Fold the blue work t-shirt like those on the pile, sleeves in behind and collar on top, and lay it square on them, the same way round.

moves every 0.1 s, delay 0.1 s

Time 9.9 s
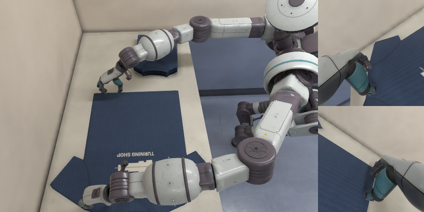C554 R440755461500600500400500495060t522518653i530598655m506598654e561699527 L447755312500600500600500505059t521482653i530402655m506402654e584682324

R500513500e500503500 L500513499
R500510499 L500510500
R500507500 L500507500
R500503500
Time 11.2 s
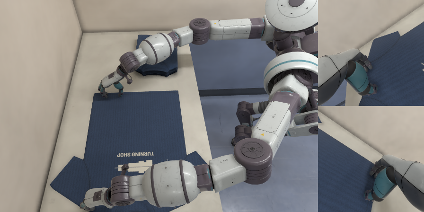C554 R440762461500600500400500495060t522518653i530598655m506598654e561702527 L446762312500600500600500505059t521482653i530402655m506402654e583684325

R500502500500500501500 L500503500499500501500
R500504500500500502500 L500504500499500502500
L501503500500500501500
Lt501500500
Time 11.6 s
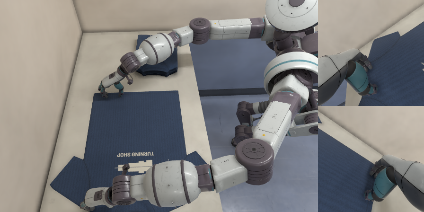C554 R440762461498600500400498495060t522518653i530598655m506598654e561703528 L446762312498600500600502505060t521482653i530402655m506402654e584684324

L499504499
hold
Rt500503500i500498500m500499500 Lt501498500i500502500m500501500
R501503500t500506500i500495500m500495500 L501504500t501495500i500505500m500505500
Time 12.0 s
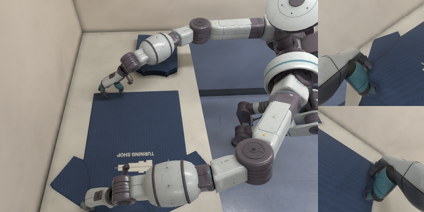C554 R440762461498600500400498495060t522518653i530598655m506598654e561703528 L447762312499600500600501505060t521482653i530402655m506402654e583684324

R502503500 L502504500
R502503500i500495500m500495500 L503504500i500505500m500505500
R502504500t500504500i500495500m500495500 L503504500t500496500i500505500m500504500
Rt500504500i500495500 L503504499t501496500i500505500m500504500
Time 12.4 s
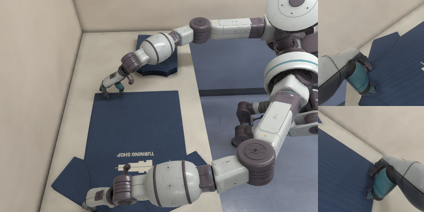C554 R441762461498600500400498495049t521523653i530592655m506593654e561703529 L448762312499600500600501505051t521478653i530407655m506407654e584684323

R502503501i500495500m500495500 L503504499i500505500m500504500
R502503501t500504500i500495500m500495500 L503504499t501497500i500505500m500504500
R502503501t500504500i500495500 L503504499t501497500i500505500m500504500
R502503500i500495500m500495500 L503504499t501497501i500506500m500504501
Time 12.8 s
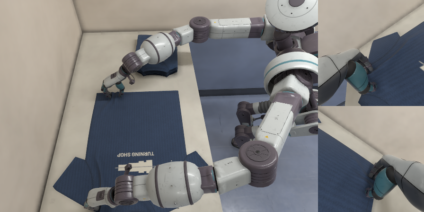C554 R442762461498600500400498495039t521527653i530586655m506587654e561703531 L449762312498600500600502505041t521474653i530413655m506412654e586684322

R503504500t500504500i500494500m500495500 L503504500t500497501i500506500m500504501
R503504500t500504500i500494500m500495500 L503504500t500497500i500506500m500505500
R502503500t500503500i500494500m500495500 L503504499t500496500i500506500m500506500
R502503501t500503500i500494500m500495500 L503504499t501496500i500506500m500506500
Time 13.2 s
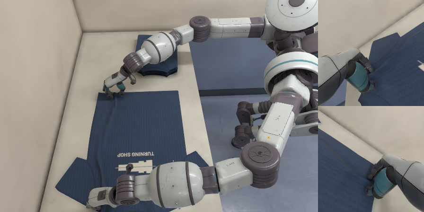C554 R443762461498600500400498495029t521531653i530580655m506582654e562703533 L450762312498600500600502505032t520470653i530419655m506417655e587684321

R502503501t500503500i500494500m500495500 L504504499i500506500m500505500
R503503501t500503501i500494500m500495500 L504504499t501496500i500506499m500506499
R503503500t500503501i500494500m500495500 L504504499t501496500i500507499m500506499
R502503500t500503500i500493499m500495500 L503504500t500496500i500506500m500505500
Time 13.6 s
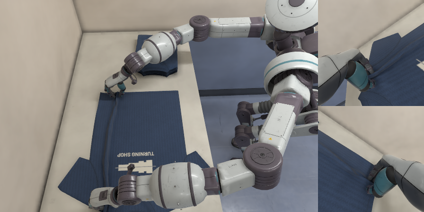C554 R445762461498600500400498495017t521536653i530573655m506575654e562703534 L451762312498600500600502505018t521464653i530426655m506425654e589684320

R502504500t500504500i500493499m500495500 L503504500t500497500m500504500
R503504500t500505500i500493500m500495500 L503504499t500497500i500505500m500504500
R503503500m500495500 L503504499t501496501i500506500m500505500
Rt500504500i500493499m500495500 L503504499i500506499
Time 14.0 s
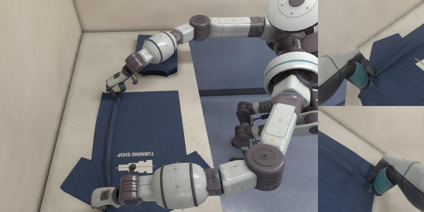C554 R446762461498600500400498495006t521542653i530566656m506569655e562703536 L452762312498600500600502505008t521460653i530432655m506430654e590684319

R501503501t500505500m500495499 Lt500496500i500507499m500505500
Rt500505500m500494500 Lt500494500m500505500
Rt500506500i500497499m500495500 Lt500493500i500502500m500506500
R499504500t500508498i500492498m500498499 Lt500497499i500504499m500501499
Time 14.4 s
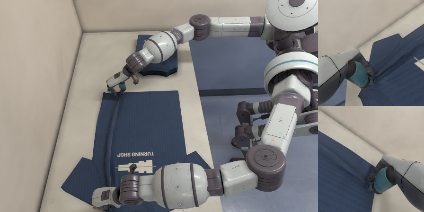C554 R446762461498600500400498495000t521544654i530564655m506564655e562703537 L453762312498600500600502505003t521458654i530435656m506434655e591684319

Rt502520493i499484494m500494496 L501505499t501484495i499513496m500506497
Rt503531487i498477490m501490494 Lt503472490i499520492m501511495
Rt504534486i498476489m501488494 Lt504464486i498525489m501514494
hold
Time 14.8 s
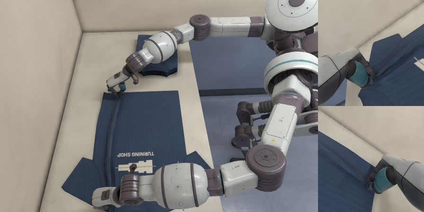C554 R446762461498600500400498495000t522545654i531563655m506563654e562703537 L453762312498600500600502505001t521457654i530436655m506435655e591684319

Lt504464485i497524489
Ri499476489m501490495
hold
Lt504464485
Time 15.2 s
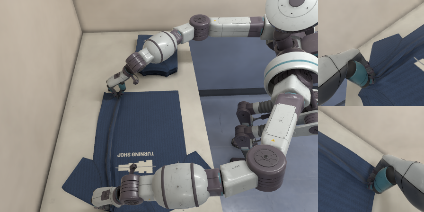C554 R446762461498600500400498495000t521545654i530563655m506562654e562703537 L453762312498600500600502505000t521457654i530437655m506437655e591684319

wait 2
R500503500
R500502500 L501503498
R502498501 L503499498
R505493501 L506495499
R509486502e501489512 L510487499
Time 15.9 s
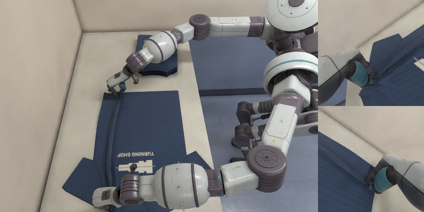C554 R447762461498600500400498495000t521545654i530563655m507562654e562703537 L454761312498600500600502505000t521457654i530437655m506437655e592684318

R512479502e502485515 L513479500
R515474502e502484516 L516475500
R518474502 L518474500
R520474502 L520474500
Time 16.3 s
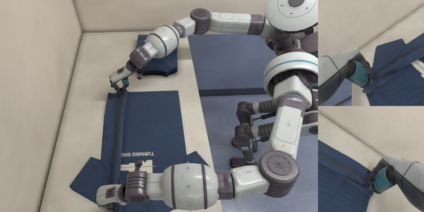C554 R453753462498600500400498495000t521545654i530563655m507562654e563697543 L460752312498600500600502505000t521456654i530437655m506438655e599685314

R521474502 L522475500
R523474502 L523475501
R523475502e504483516 L523475501
R524476502 L523476501
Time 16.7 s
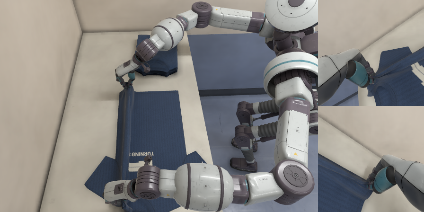C554 R461743462497600500400497495000t521545654i530563655m507562654e564692551 L468743312498600500600502505000t521456654i530437655m506438655e609690310

R523475502 L523476501
R523475502 L523476501
R523475502 L523475501
R523475501e505482511 L523475501
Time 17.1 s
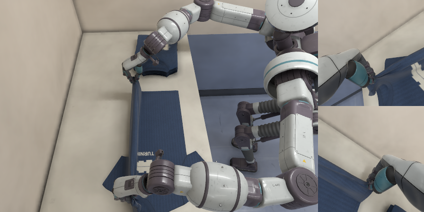C554 R472731463497600500400497495000t521545654i530563655m507562654e566686558 L479731312498600500600502505000t521456654i530437655m506438655e618697307

R523475502 L523476502
R523475501 L523475501
R523476502 L523475501
R522475502 L522476501e510505498
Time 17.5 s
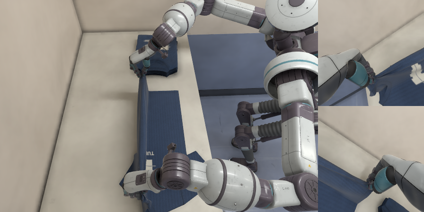C554 R482721464497600500400497495000t521545654i530563655m507561654e569679563 L489720313498600500600502505000t521456654i530437655m506438655e624703305

R522475501 L522476502
R522477501e505484507 L522477502e504501499
R520479501e504484507 L520478501e505506500
R516482501 L516482501e503505500
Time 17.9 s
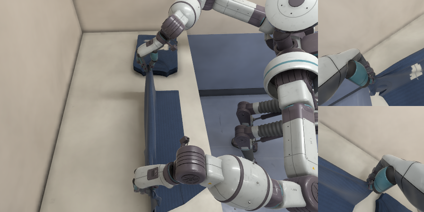C554 R491710464497600500400497495000t521545654i530563655m507561654e571673567 L498710313498600499600502505000t521456654i530437655m506438655e628705305

R512488501 L512488500e501503500
R507493501 L507493501e500500500
R503495501 L503495501e499498500
Le499499500
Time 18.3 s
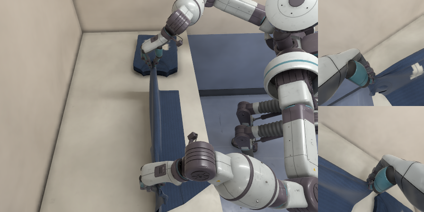C554 R496706464498600500400498495000t521545654i530563655m507561654e572670569 L503705314498600500600502505000t521456654i530437655m506438655e629708305

hold
hold
hold
hold
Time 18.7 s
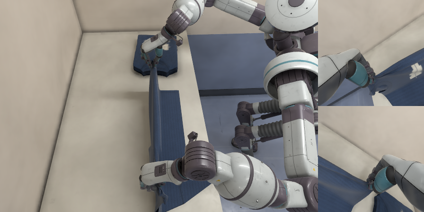C554 R496705464498600500400498495000t521545654i530563655m507561654e572669569 L503705314498600500600502505000t521456654i530437655m506438655e629707305

hold
hold
hold
hold
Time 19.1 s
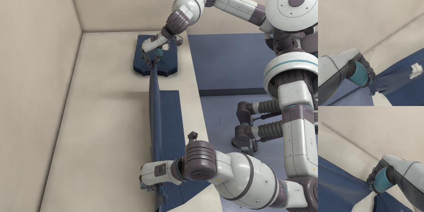C554 R496705464498600500400498495000t521545654i530563655m507561654e572669569 L503705314498600500600502505000t521456654i530437655m506438655e629707305

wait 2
R501499500 L501499500
R502497500 L502497500
R505494501 L505494500
R508491501 L508491500
R509490501 L509490499
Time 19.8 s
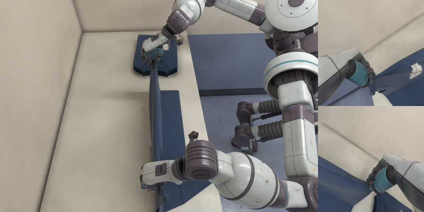C554 R497704464498600500400498495000t521545654i530563655m507561654e573669569 L504704314498600500600502505000t521456654i530437655m506438655e629707305

R509492501 L509491499
R505496501
R501500500 L501500500
R496507500 L497507500
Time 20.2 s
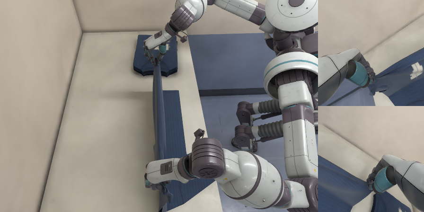C554 R500701465498600500400498495000t521545654i530563655m507561654e574667571 L507701314498600500600502505000t521456654i530437655m506438655e630708305

R493513500 L494513500
R491515500 L491516499
R491516500e498507498 L490516499
R490516499e498506498 L490516499
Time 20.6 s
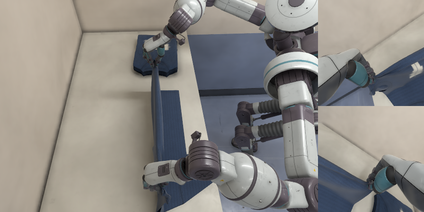C554 R498705465498600500400498495000t521545654i530563655m507561654e573670570 L505705314499600500600501505000t521456654i530437655m506438655e630709305

R489516499e497507497 L490516499e499498500
R488517500500500499500 L488516499500500500500e498496500
R487517500 L487517500e497495500
R487518500 L487518500500500500500e496495500
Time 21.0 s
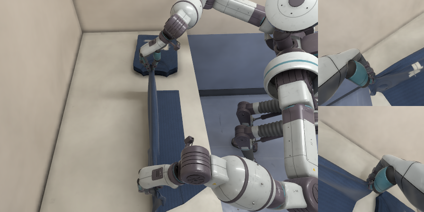C554 R493712464499600500400499495000t521545654i530563655m507561654e571673568 L500712313499600500600501505000t521456654i530437655m506438655e629708305

R487516499500500500500 L487517499500500499500
R488516499 L487517499
R487517499500500499500 L487516499
R487517500 L488517499500500500500
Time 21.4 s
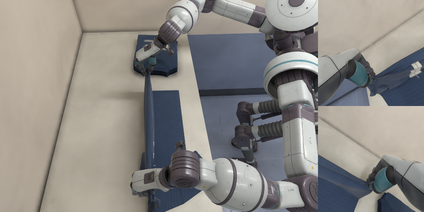C554 R488720464500600500400500495000t521545654i530563655m507561654e570678566 L495720313501600500600499505000t521456654i530437655m506438655e627705305

R487517500 L488516499
R488517500500500500500 L487517499500500499500
R487516499500500499500e497506493 L487516499
R487516499500500499500e497506493 L487516500500500499500
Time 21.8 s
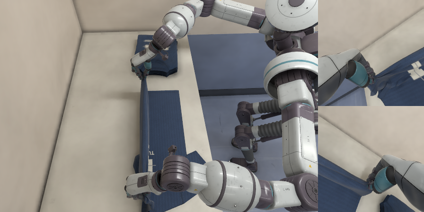C554 R482727464501600500400501495000t521545654i530563655m507561654e568682564 L489727313502600500600498505000t521456654i530437655m506438655e624703305

R487516500500500499500e497508493 L487516499
R487517500e497509493 L487516499500500499500
R486516499500500499500 L486515499
R486516499 L486516499500500499500
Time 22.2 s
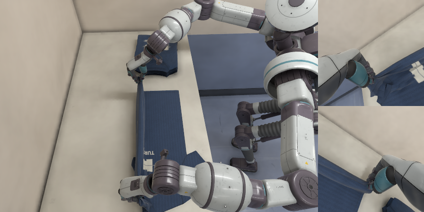C554 R477734464503600500400503495000t521545654i530563655m507561654e567685560 L484734312504600500600496505000t521456654i530437655m506438655e620699306

R485515499500500499500 L486516499
R485515500500500499500 L485515499500500499500
R485515500500500499500 L485515499500500499500
R485514500500500499500 L485514499500500499500
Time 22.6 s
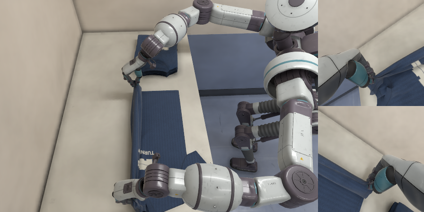C554 R471741463506600500400506495000t521545654i530563655m507561654e565689555 L478741312506600500600494505000t521456654i530437655m506438655e614694308

R484515499500500499500 L485515499500500499500
R484515498500500499500 L484514499500500499500
R484514499500501499500e496505484 L484514499500500499500
R483513499500500499500e497504484 L483513499499500499500
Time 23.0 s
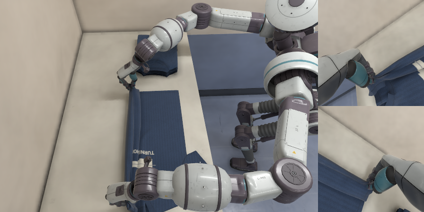C554 R464747463508600500400508495000t521545654i530563655m507561654e564693550 L471747312508600501600492505000t521456654i530437655m506438655e607688311

R483513500500500499500 L483514499499500499500
R483514500 L482514499500500499500
R482514499501500499500 L482513499500500499500e477496512
R481513499 L482512499500500499500
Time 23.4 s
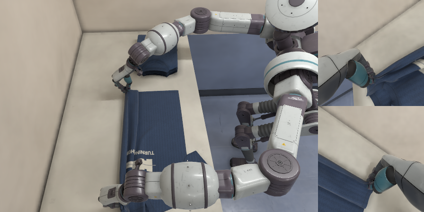C554 R457753463511599500401511495000t521545654i530563655m507561654e562696542 L464753312510599501599490504000t521456654i530437655m506438655e597683316

R482511499500500499500 L483512498500500499500
R483508499 L483509499500500499500
R485507499500500500500 L484507499
R487506500501500500500 L487505499499500499500
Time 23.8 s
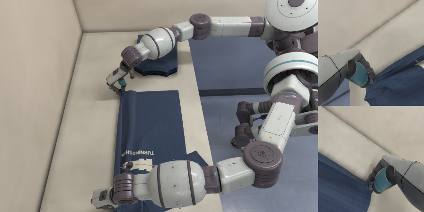C554 R450757462513599500401513495000t521545654i530563655m507561654e561699532 L457758311512599501599488504000t521456654i530437655m506438655e587682322

R490505500 L490504499
R494502499500500500500 L494502500
R497501500 L497501499
hold
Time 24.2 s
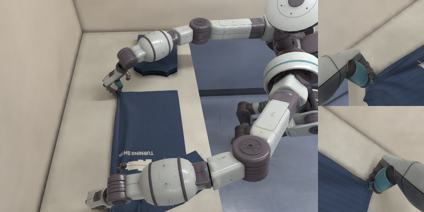C554 R445760462514599501401514495000t521545654i530563655m507561654e561700524 L452760311514599500599486504000t521456654i530437655m506438655e581682326

R499500500
hold
L500500500
hold
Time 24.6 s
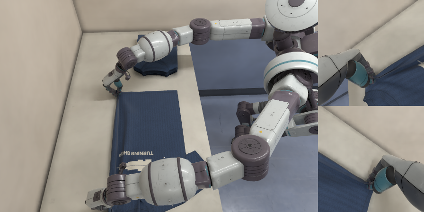C554 R444760462514599500401514495000t521545654i530563655m507561654e561700523 L452760311513599500599487504000t521456654i530437655m506438655e580682326

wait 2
L499500500
R499500500 L497500499
R497500500 L494500499
R496501500 L493501499
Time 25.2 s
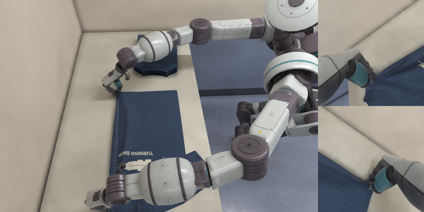C554 R444760462514599500401514495000t521545654i530563655m507561654e561700523 L451760311513599500599487505000t521456654i530437655m506438655e580682327

R495502500 L492501499
R495501501 L492501499
R496500501 L491500500
R496501500 L493501499
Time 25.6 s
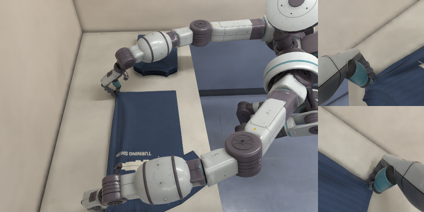C554 R442760462514599500401514495000t521545654i530563655m507561654e561700520 L448760311513599500599487504000t521456654i530437655m506438655e576682330

R497501500 L494500499
R498501500 L496500499
hold
R499500500
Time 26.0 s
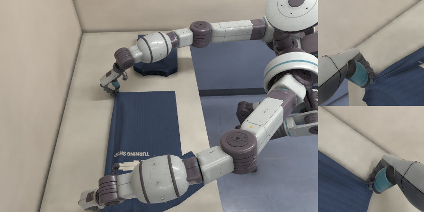C554 R441760462514599500401514495000t521545654i530563655m507561654e561700517 L445760310514599500599486504000t521456654i530437655m506438655e573683333

hold
hold
R499500500t504532486i498477489m500492495 L498500500t504465485m500510494
R498500500500500501500t502519492i499491496m499503498 L497500500500500501500t502478491i500509496m500499497
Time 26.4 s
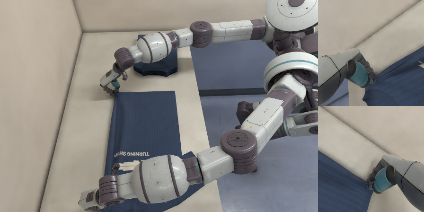C554 R441760462514599500401514495000t521545654i530563655m507561654e561700517 L445760310513599500599487505000t521456654i530437655m506438655e573683333

R497500500500500502500t500493499i500515501m499521501 L497500500500500502500t500506498i500485501m500483500
R497501500500500502500t500474500i499532500m499535502 L497500499500500502500t500526500i500468500m501470501
R497500500500500502500t500469501i500534499m500528501 L497500499500500502500t500531501i499467499m501474501
R497499499500500502500i500524499m500517500 L497500500500500502500t500523501m500483500
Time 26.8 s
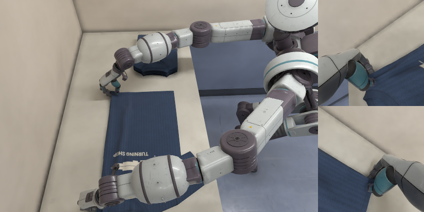C554 R440760462512599500401512495032t522533653i530583656m505586655e561700517 L444760310511599500599489505031t521468653i530417656m506417655e573683333

R497499500500500502500t500491500i500509499m500507499 L497499500500500502500t500508500i500491499m500489500
R497498500500500502500i500501500m500504500 L497498500500500502500i500499500
R497499500500500502500t500501500 L497499500500500502500t500499500m500496500
R497499499500500502500 L497499500500500502500
